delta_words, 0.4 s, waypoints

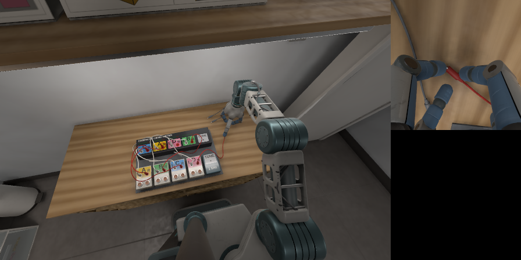R 208 661 441, 0 100 -1, -40 -1 -92, 113, tips 0 -32 158, 20 0 157, 0 99 154, -20 0 158. Base. Head 78 60. Camera 696, 0 87 50, 100 0 0

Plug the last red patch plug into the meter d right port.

R down 14 tipaway 0 open 7t500500500i500500500m500506497r501500500 B500500500
